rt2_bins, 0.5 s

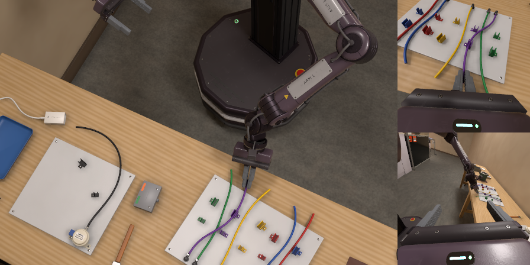R 460 -40 1074, -17 93 -32, 89 28 36, 110. L 545 487 825, 60 33 -73, 48 -88 0, 5. Base. Camera 968 934 2743, -21 -32 -92, -71 70 -8

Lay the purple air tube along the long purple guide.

0 128 128 128 128 128 128 0 122 143 127 127 129 64 255 128 128 128
